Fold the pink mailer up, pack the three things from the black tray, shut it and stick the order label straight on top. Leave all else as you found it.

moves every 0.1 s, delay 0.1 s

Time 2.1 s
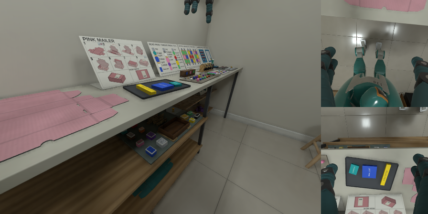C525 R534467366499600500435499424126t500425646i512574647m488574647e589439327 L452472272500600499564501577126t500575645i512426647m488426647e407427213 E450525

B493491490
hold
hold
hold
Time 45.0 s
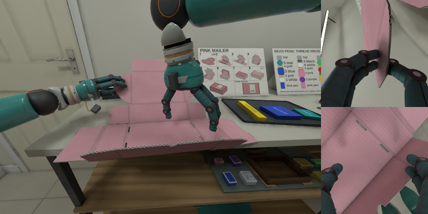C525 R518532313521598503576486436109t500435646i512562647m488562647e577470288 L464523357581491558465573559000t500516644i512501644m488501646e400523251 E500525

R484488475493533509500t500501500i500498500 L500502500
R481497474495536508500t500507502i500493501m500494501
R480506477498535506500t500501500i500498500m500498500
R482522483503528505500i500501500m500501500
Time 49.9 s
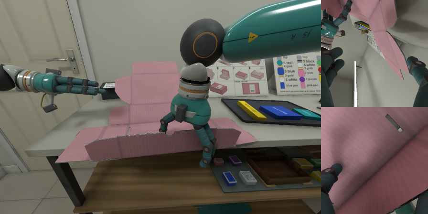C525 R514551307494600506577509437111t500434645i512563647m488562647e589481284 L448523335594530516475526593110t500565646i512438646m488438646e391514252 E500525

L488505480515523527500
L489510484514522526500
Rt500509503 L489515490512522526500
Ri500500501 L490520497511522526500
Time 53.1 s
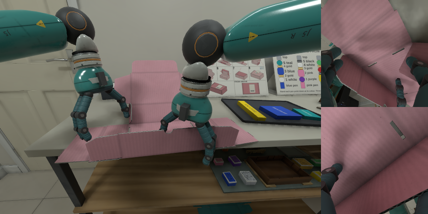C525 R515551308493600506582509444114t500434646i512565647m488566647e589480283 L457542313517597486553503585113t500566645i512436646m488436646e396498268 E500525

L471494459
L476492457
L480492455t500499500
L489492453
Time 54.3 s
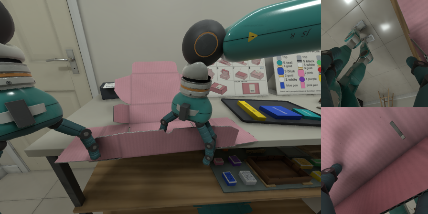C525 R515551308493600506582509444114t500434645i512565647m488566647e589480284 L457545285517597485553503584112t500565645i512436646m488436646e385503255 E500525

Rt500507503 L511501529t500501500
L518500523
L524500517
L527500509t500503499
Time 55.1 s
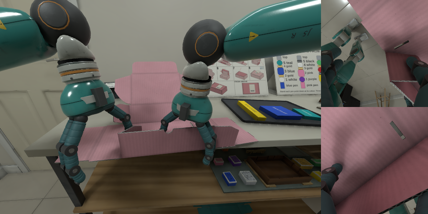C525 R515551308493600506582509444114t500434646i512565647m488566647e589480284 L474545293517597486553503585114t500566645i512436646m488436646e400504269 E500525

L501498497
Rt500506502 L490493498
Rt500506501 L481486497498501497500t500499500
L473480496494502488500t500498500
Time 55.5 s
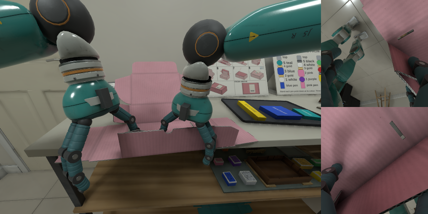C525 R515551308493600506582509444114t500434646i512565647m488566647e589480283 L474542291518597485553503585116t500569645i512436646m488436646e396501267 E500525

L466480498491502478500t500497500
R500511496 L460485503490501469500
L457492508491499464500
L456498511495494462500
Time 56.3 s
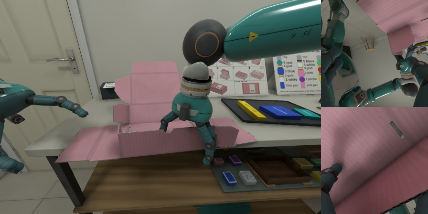C525 R515551308493600506582509444115t500433645i512565647m488566647e589480284 L440533296592539491523468592113t500566645i512436646m488436646e375512228 E500525

Rt500507502 L461508509507471477500
L465515508508467482500
L473524507507464488500
L485534504507462494500
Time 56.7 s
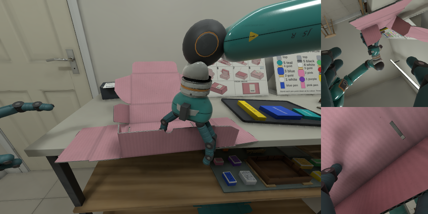C525 R515551308493600506582509444115t500433645i512565647m488566647e589480284 L426537300594513533475458588113t500566645i512436646m488436646e380524204 E500525

L494538502506464497500
L498534501503475499500
L502525504501488501500
L510516511500496501500
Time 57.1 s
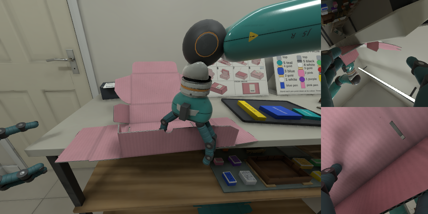C525 R515551308493600506582509444115t500433645i512565647m488566647e589480284 L423552302571506571439454565113t500566645i512436646m488436646e394534189 E500525

L517508516e511509512
L519503517e508507514
Rt500508503 L516500515
L509501508
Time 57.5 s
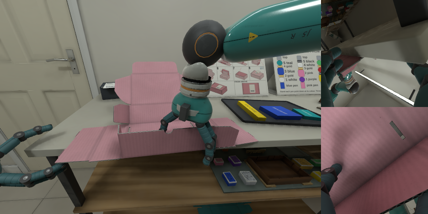C525 R515552308493600506582509444115t500433645i512565647m488566647e589480283 L430554309570506571439454564113t500566645i512436646m488436646e397537194 E500525

L503500503
hold
hold
hold
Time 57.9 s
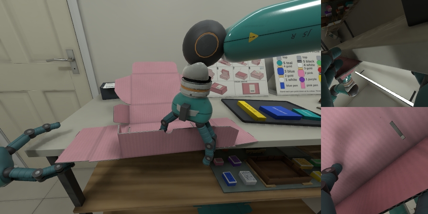C525 R515551308493600506582509444114t500434646i512565647m488566647e589480283 L431554309570507571439454564113t500566645i512436646m488436646e397537195 E500525

hold
Rt500507502 L499500500
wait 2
Rt500505502i500502500m500501500 L500489502495500500500
R501511497496497495500i500503500 L502477504490501500500
R501511497496496495500t500504502 L503473505487501500500
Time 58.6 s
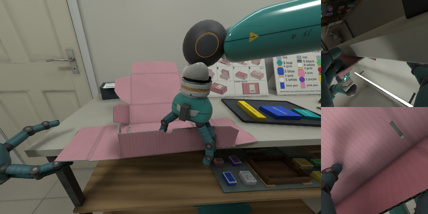C525 R515551308493600506583509445117t500433646i512567647m488566647e590480283 L431548310571513570440460569113t500566645i512436646m488435646e391533195 E500525

Rt500504501i500502500 L505474507487502499500
R500511497495497495500t500504501 L511478512485505497500
Rt500504501 L516484517483508494500
R500511498496496496500i500499500 L517487521482509493500m500502501
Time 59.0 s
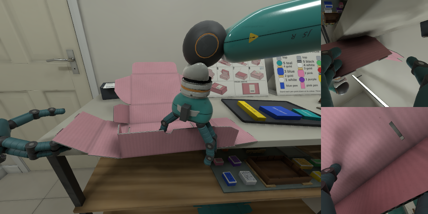C525 R515552308494600506583509445120t500431645i512569646m488567647e589480284 L437539315577525559445481581114t500566645i512436646m488434646e378521206 E500525

Ri500498500 L518488522481510492500
R501510498495496496500t500506502 L522493523480514490500
R501510498495496495500i500498500 L525499525479517487500m500502501
L527500526479517485500
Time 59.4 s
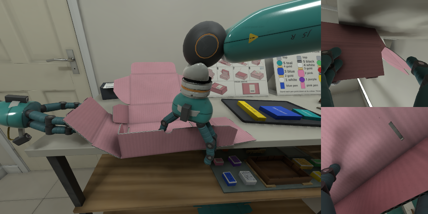C525 R515552309493600505585508448119t500430645i512567646m488567647e589480284 L445537323590526536460511591113t500565645i512436646m488435647e379517229 E500525

R501511498496497496500t500507503 L528500526480517485500m500502501
L526500522483514489500
R500510497i500500501 L523500517487511493500
Rt500508502 L521500515489509494500m500502500
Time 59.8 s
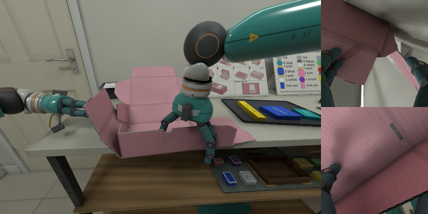C525 R515552309493600506585509449119t500431646i512567646m488567647e590480283 L456536331598515510485539591113t500565645i512436646m488435647e393516252 E500525

L522500514489508494500
L523498510489508494500
L522497505490508494500
Ri500499500 L517497497493504497500
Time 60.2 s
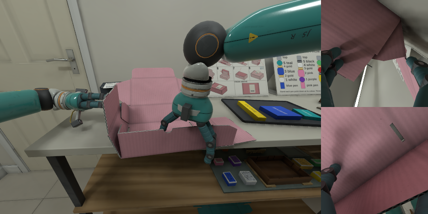C525 R515552309493600506585509448119t500431645i512567647m488567647e590480283 L466535335600505496501554584112t500566645i512436646m488437647e406514265 E500525

L512496489497500500500
L511497483499499501500t500499501
L510498482499498502500m500499500
Rt500508502 L509497481498497504500t500497502
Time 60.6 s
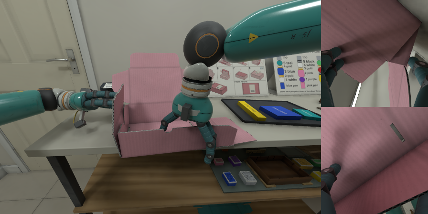C525 R515552309493600506585509448119t500431645i512567647m488567647e589480283 L471533328600508498497557582115t500568645i512436646m488437647e400517258 E500525

L510497481498496505500
L514500487501496504500e490507484
L518503495505497504500t500496501m500499499e499507492
L520506499512498509500t500496501i500500501
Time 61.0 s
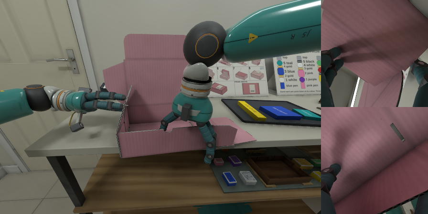C525 R515552309493600506585509448118t500431645i512567647m488567647e590480283 L477533324599515504489553584115t500567646i512435646m488436647e396519251 E500525

Rt500508503 L520509498516499516500t500495501m500499500
L511509497512498519500
Rt500509503 L502507497505496519500i500502501
L499506497502495519500
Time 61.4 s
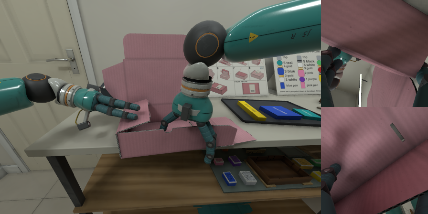C525 R515551309493600505585509449118t500432646i512567647m488567647e590480283 L480536323591540511474536590114t500566646i512435647m488435647e390513252 E500525

L498507498500495520500
L497510499498494523500
Rt500508502 L497511500496493526500t500496500e496468519
L495511501496491526500i500503501
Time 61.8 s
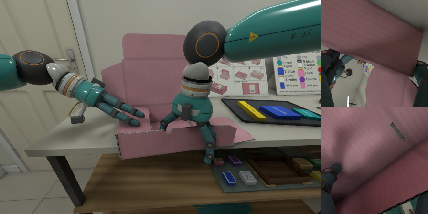C525 R515551309492600505586509449118t500432646i512567647m488567647e590480283 L479539323575565515458528586114t500565646i512433646m488435647e386501258 E500525

L493508502498490526500t500497500i500504501
Ri500500499 L492502502502489525500i500505501
L493497503506489522500i500506502
L495497503506493513500i500508502
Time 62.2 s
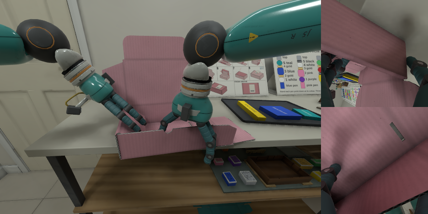C525 R515552309493600505586509449118t500431645i512567646m488567647e589480284 L476540323546585525439509579113t500563646i512432646m488435647e388491266 E500525

Lt500502500
Ri500500501 Li500509502
Lt500503500
Li500508502
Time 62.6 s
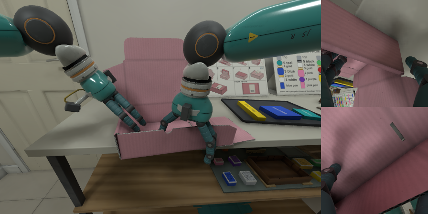C525 R515551309493600505586509449118t500432645i512568646m488567647e590480284 L475540323542586528437505577113t500565646i512434646m488435647e389490266 E500525

R502511498t500506503i500501501m500502500 L499501501501499502500t500497500i500508501m500504500
R502512499496497495500 L498498496505497510500t500488500i500514500m500512500
R502513499496496495500t500506503 L498495492509495519500i500513500
R502515499t500506502 L500495492510496523500t500491500i500512500m500510500
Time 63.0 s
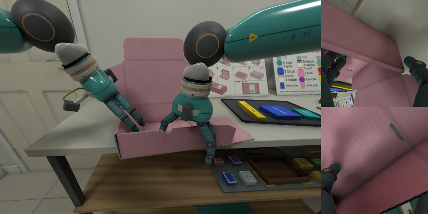C525 R515552309492600505587509451123t500429645i512569647m488569647e590480284 L475538321524589538434486574094t500555646i512443646m488445647e391488269 E500525

R502515498 L503497494509499524500t500495500i500506501m500504500
R502515498 L505499497507502525500t500499500i500502501m500499500
L506500499504504526500t500498501i500509501m500507500
L505502501503503525500t500488501i500517500m500516500
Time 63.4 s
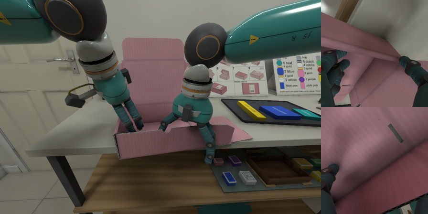C525 R515552309491599506587510451124t500428645i512569647m488569647e590481283 L476537320492588546447457573087t500552646i512447647m488450647e405485279 E500525

L504505502504503522500t500479499i500523499m500522499
R504514499t500509503 L505506503511504514500t500480498m500516499
R506514499i500500499 L504507504516505507500t500508499i500495500m500489500e512496505
R508514499 L500506501512506505500t500516500i500487500e506488505
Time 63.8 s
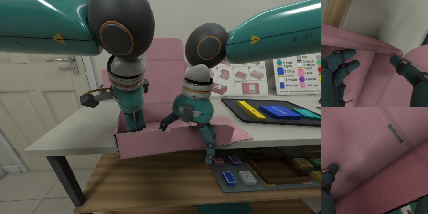C525 R515552309491599506587511452125t500427645i512569647m488569647e591481283 L478539321479578559459438567055t500535645i512462646m488465646e416484284 E500525

R509513500t500512504 L496505499505506506500i500482500e502489503
R508513500 L496505498i500486499
Rt500515505 L497504498499502502500i500488499
Rt500517505 Li500489499
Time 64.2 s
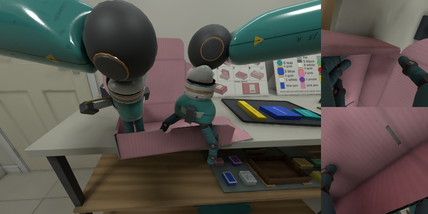C525 R516553309491599506588510453126t500424644i512569646m488569647e591481283 L478539321478573564465433565084t500551646i512451647m488450647e417481285 E500525

Rt500518506 Li500489499
Rt500519506i500499501
Rt500520506 L495504497
Rt500521506 L492504497
Rt500522506 L491504496
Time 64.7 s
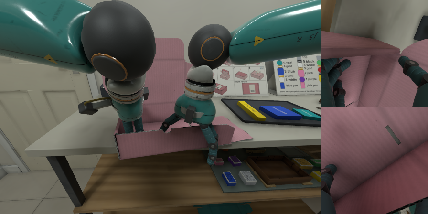C525 R516553309491599506588511453126t500424644i512569647m488569647e591481283 L477539321478573564465433565086t500552646i512447647m488450647e416481285 E500525

Rt500523506 L492504496
Rt500524506 Li500495499
Rt500525506 L494504497
Rt500526506 L494504497
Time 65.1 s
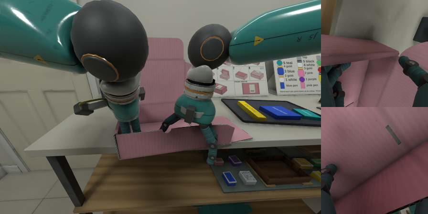C525 R516553309491599506588511453126t500425644i512569647m488569647e591481283 L476539320479573565465433565086t500551646i512447647m488450647e415481284 E500525

Rt500527506 Li500497499
L494504498
Rt500528506 Li500498499
Li500499499
Rt500529505 L494504497
Rt500530505 Li500500499
Li500501500
Rt500530505 Li500502500
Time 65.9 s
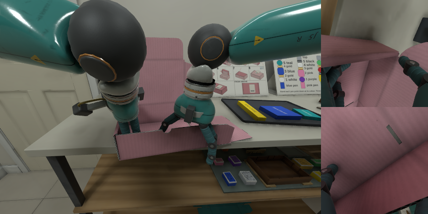C525 R516552309490599506588511453124t500427645i512569647m488569647e591481283 L475539320479574565464433565087t500552646i512446646m488450647e415481284 E500525

Rt500530505 L494504498497501502500
L494505499495500502500i500503500
Rt500530505 L493507502491500501500i500503500
L493510504487501500500i500503500
Rt500530505 L493512503489501501500i500503501
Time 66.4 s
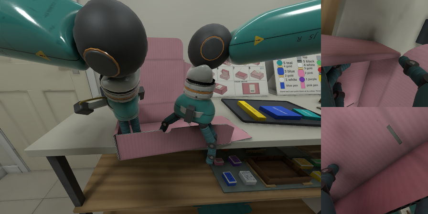C525 R516552309490599506588512453124t500428645i512569647m488569647e591481283 L475540321480579558462439569086t500552646i512448646m488450647e414480284 E500525

Rt500531505 L493514501
L494516499498502502500
Rt500530506 L493517499499502502500
L492516501t500495501
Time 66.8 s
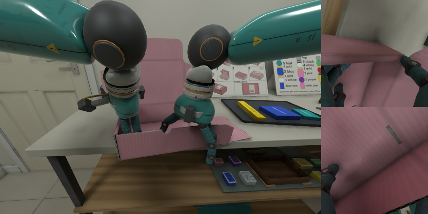C525 R516553309490599506588511453124t500428645i512569647m488569647e591481283 L476542321480581555462442572089t500557645i512452646m488450647e414481284 E500525

L492515502t500493501
Lt500491501i500498501
Lt500490502
Lt500489502i500497502
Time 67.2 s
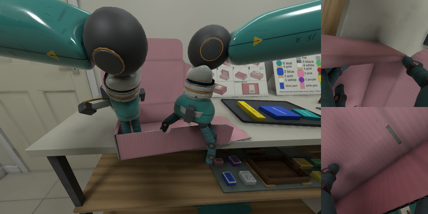C525 R516552309490599506588512453123t500428645i512569647m488569647e591481283 L476542321480580556462441571089t500557645i512451647m488450647e414482284 E500525

Lt500488502
Rt500530505 L491513501t500487502
L490511500498501502500t500486502i500497501
L489508499500501502500t500485501
L488505498501501503500t500486501
L489504497501501503500t500487500i500499500
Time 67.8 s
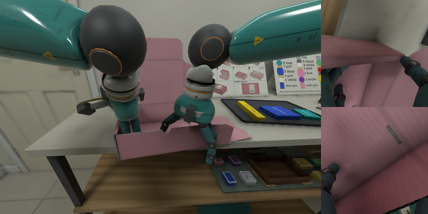C525 R516552309490599506588512453123t500428645i512569647m488569647e591481283 L475541321480578559462438569085t500551646i512448647m488450647e413482284 E500525

L489504496501501504500
Ri500500499 L489505496500501504500i500502500
L491505497t500495500
L492506498498502504500t500498500i500505500
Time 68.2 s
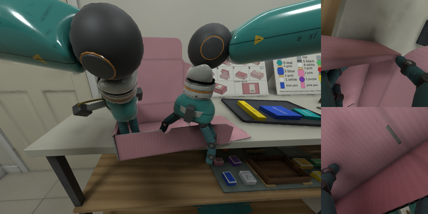C525 R515552309490599506588512454123t500428645i512568646m488569647e591481283 L474540320479576562462436566081t500545646i512445647m488450647e413482284 E500525

Ri500501500 L492506498t500499500i500506500
Lt500501500i500507500
Lt500502500i500508500
Ri500500501 Lt500502500
Lt500503500i500509501
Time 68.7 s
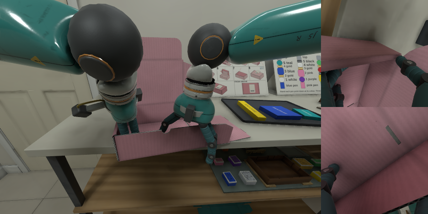C525 R515552309490599506588511454124t500428645i512570647m488569647e591481283 L474540320479576562462435566083t500548646i512446646m488450647e413482283 E500525

Lt500503500i500509501
Lt500504500i500510501
Ri500499501 L491506500495502503500i500511501
L491507502492502502500
Ri500498500 L490508502492501502500i500511500
L490509502492501502500
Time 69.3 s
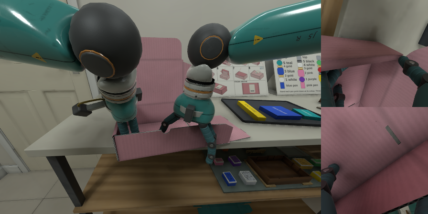C525 R516552309490599506588511454124t500428645i512570647m488569647e591481283 L474541321481579558461440570086t500552646i512448647m488450647e412481283 E500525

L490511503491502502500i500511500
L490511503491502502500t500498500
L490511502i500511500
Rt500530505 Lt500494501
